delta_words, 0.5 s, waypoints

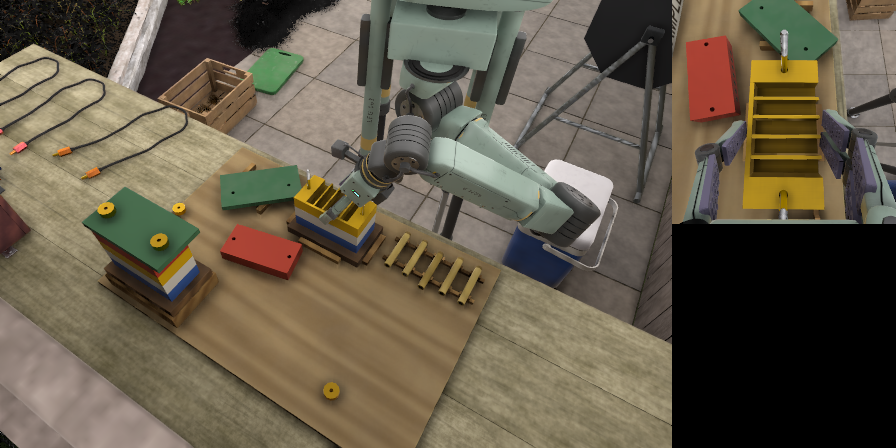R 6 710 595, -43 87 26, 53 1 85, 81. Base. Camera 824, 0 80 61, 100 0 0

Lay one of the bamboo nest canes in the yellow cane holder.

R up 7 tipaway 0 open 8 B500500500
